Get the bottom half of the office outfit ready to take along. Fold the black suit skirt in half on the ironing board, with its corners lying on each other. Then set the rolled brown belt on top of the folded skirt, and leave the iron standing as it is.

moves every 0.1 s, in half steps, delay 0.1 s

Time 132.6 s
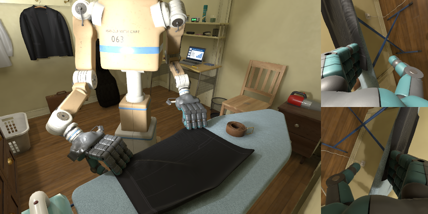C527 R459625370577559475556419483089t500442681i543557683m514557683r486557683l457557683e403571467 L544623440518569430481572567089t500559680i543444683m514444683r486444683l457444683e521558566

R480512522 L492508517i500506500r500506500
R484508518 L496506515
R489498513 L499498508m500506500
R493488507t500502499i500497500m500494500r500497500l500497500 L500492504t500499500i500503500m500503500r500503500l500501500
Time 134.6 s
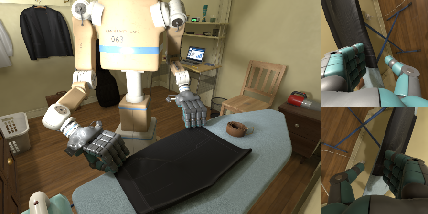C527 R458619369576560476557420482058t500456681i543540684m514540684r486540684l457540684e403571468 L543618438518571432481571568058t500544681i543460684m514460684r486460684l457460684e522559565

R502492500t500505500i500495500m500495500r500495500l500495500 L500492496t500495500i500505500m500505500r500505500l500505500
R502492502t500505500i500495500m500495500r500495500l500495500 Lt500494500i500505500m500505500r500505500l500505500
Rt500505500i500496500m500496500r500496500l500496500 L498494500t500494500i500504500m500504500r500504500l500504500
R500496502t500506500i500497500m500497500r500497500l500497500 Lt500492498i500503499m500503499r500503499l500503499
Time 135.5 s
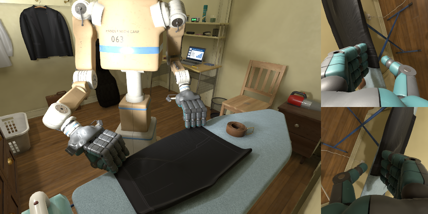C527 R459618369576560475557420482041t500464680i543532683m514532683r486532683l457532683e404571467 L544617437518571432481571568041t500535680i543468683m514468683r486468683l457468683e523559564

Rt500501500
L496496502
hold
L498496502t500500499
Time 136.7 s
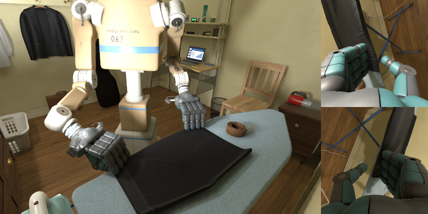C527 R460620369577559475557419483042t500465680i543533684m514533684r486533684l457533684e404571467 L542619435518570431482571568042t500535680i543467684m514467684r486467684l457467684e521561562

R509508493 L511506489
R511508491 L513506486i500501500m500501500r500501500
R513508490 L513504486
R513508490m500498500r500498500l500498500 L513504488i500501500m500501500r500501500
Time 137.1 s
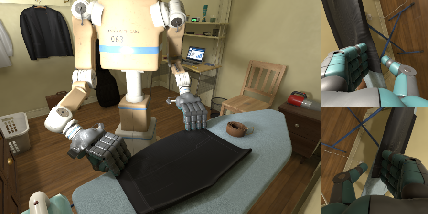C527 R461620367577559475556419483042t500465680i543533684m514533684r486533684l457533684e404569465 L544619433518570431482572567042t500535680i543468683m514468683r486468683l457468683e526562561

R511508491 L511506491
R507508493 L507506493r500501500
Li500501500m500501500
hold
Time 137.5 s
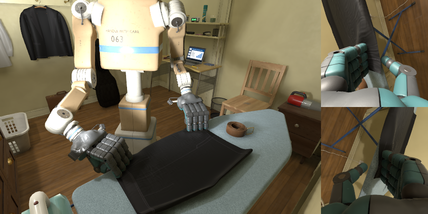C527 R463620365577559475556419483042t500465680i543533684m514533684r486533684l457533684e405568462 L545619431518570431482571567042t500535680i543468683m514468683r486468683l457468683e530563559

Rm500497500r500497500l500497500
Ri500498500 Lt500499501
L504506500
hold
Rm500497499r500497499l500497499 Ll500501500
hold
Lt500499500
hold
Rt500501500i500498500 Lr500502500
Li500502500m500502500
R500502502 L502500500
R500490502 L500488502t500498500
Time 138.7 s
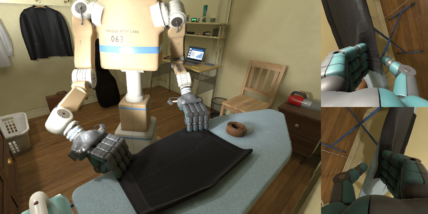C527 R463620365577559475556419483041t500465680i543532683m514532683r486532683l457532683e405568462 L545619431518570431481571568042t500535681i543468684m514468684r486468684l457468684e530563559

R500484502t500498500i500501500m500500499r500500499l500500499 L498482502i500501500m500501500r500501500
R500486504t500498500i500502500m500501500r500501500l500501500 L496482502t500493498i500502499m500502499r500502499l500502499
Rt500496499i500506500m500505500r500505500l500505500 L496484504
R500494504t500497499m500506500r500506500l500506500 L496486504
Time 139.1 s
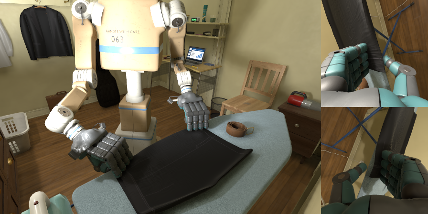C527 R463619365576560476557420482044t500461681i543532683m514532683r486532683l457532683e406569463 L545617431518571432481570568041t500536681i543469683m514469683r486469683l457469683e530563559

R502500502t500497499i500506500m500506500r500506500l500506500 L496488504
R504504500t500496499i500505500m500505500r500505500l500505500 L496490504
R506506497 L496490504
R506508497t500498500 L494492505
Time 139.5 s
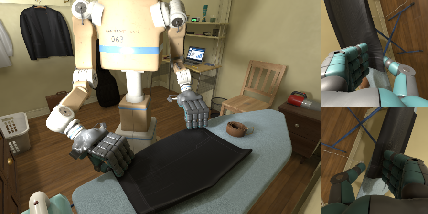C527 R464619365576560475557420482054t500458680i543538683m514538683r486538683l457538683e406568463 L545615432518571432481571568035t500531680i543471683m514471683r486471683l457471683e529562560

R504512500 L494492505i500501500m500501500r500501500l500501500
R500518502 L497490506t500498499
R496516504 L499490506t500497499
R495514509 L498492504t500498501i500502501m500502501r500502501l500502501
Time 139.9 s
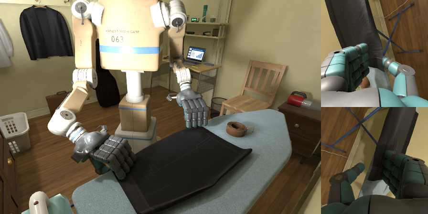C527 R465622364576560475557420482058t500456680i543540683m514540683r486540683l457540683e406567462 L544613433518571432481571568033t500530679i543471683m514471683r486471683l457471683e528562561

R491510513 L500494500i500503501m500503501r500503501l500503501
R488510519 L502492500t500499502i500503501m500503501r500503501l500503501
R483510524i500497500m500497500r500497500l500497500 L502492500t500497501i500504500m500504500r500504500l500504500
R481508526 L500492502t500496501i500505500m500505500r500505500l500505500
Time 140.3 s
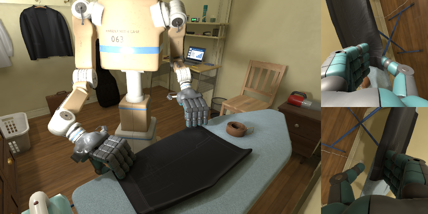C527 R464622365577559475557419483061t500456680i543543684m514543684r486543684l457543684e406568463 L544612432518571432481571568029t500528680i543474684m514474684r486474684l457474684e529562561

R477508529i500495500m500495500r500495500l500495500 Lt500501500i500505500m500505500r500505500l500505500
R479508527 L500492500i500505500m500505500r500505500l500505500
R481508524i500494500m500494500r500494500l500494500 Li500505500m500505500r500505500l500505500
R480508522 Li500505500m500505500r500505500l500505500
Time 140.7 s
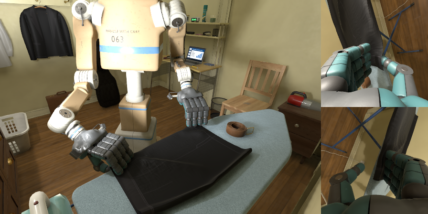C527 R461622369576559474557419483061t500456680i543543684m514543684r486543684l457543684e405571468 L545612433518571432481571568024t500529681i543479684m514479684r486479684l457479684e530561561

R484508520i500497499m500494499r500494499l500494499 Li500505500m500505500r500505500l500505500
Rm500494499r500494499l500494499 Li500505500m500505500r500505500l500505500
R494508505i500498499m500493499r500493499l500493499 Li500505500m500505500r500505500l500505500
R500508498 Li500505500m500505500r500505500l500505500
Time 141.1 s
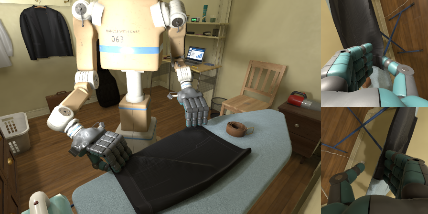C527 R460622372577559474557419483060t500456680i543542684m514542684r486542684l457542684e404572470 L545611432518571432481571568021t500530681i543484683m514484683r486484683l457484683e530562561

R503508494 Li500505500m500505500r500505500l500505500
R507508489m500494499r500494499l500494499 Li500505500m500505500r500505500l500505500
R507510487 Li500505500m500505500r500505500l500505500
R507510489 Li500505500m500505500r500505500l500505500
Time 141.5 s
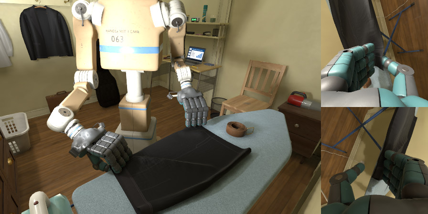C527 R461622370577559475556419484058t500456680i543540683m514540683r486540683l457540683e405571468 L545611433518571432482571568014t500530681i543490684m514490684r486490684l457490684e531562560

R505510493 Li500505500m500505500r500505500l500505500
Rm500496500r500496500l500496500 Lt500494498i500501499m500501499r500501499l500501499
Li500501499m500501499r500501499l500501499
Rm500497500r500497500l500497500
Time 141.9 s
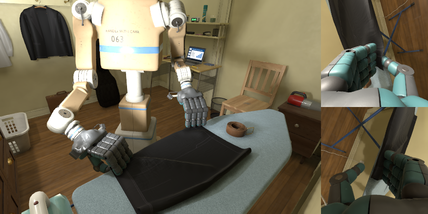C527 R462622368577559475556419484057t500456680i543539683m514539683r486539683l457539683e405570466 L545611432518571432481571568008t500528680i543495683m514495683r486495683l457495683e531562560

Lt500495499
hold
R500506502m500498500r500498500l500498500 L498496502500500500500i500499500m500499500r500499500l500499500
R500494502r500498501 L491494509506500501500t500496500i500495501m500495501r500495501l500495501
R500486502t500498501i500504501m500501501r500501501l500501501 L487492510515500504500i500488501m500488501r500488501l500488501
R502486498m500502501r500502501l500502501 L492492503523500507500t500498501i500486501m500486501r500486501l500486501
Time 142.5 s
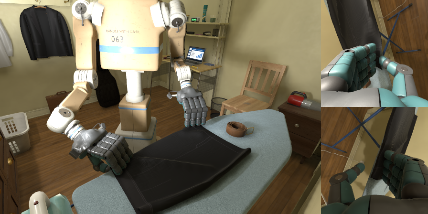C527 R462621368576559475557420483057t500456680i543539683m514539683r486539683l457539683e405570466 L544611433517573434481568571006t500525679i543493683m514493683r486493683l457493683e530562560

R504492496t500496500i500506500m500505500r500505500l500505500 L500494496529502509500
R507498489m500505500r500505500l500505500 L505494491535502508500t500499501
R511502487i500504500 L507494491537500510500
R509506487 L505494489537500510500
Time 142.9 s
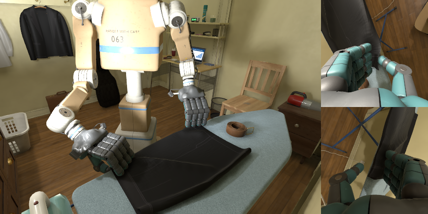C527 R463620367576560475557420482064t500453680i543543684m514543684r486543684l457543684e406569464 L543611433513585449478553582017t500524680i543481684m514481684r486481684l457481684e547566548

R503510494 L505496489537500510500
R500514498i500501500m500501500r500501500l500501500 L505498489537500510500
R496518504 L505500491537500508500
R495514507 L505502491537500508500
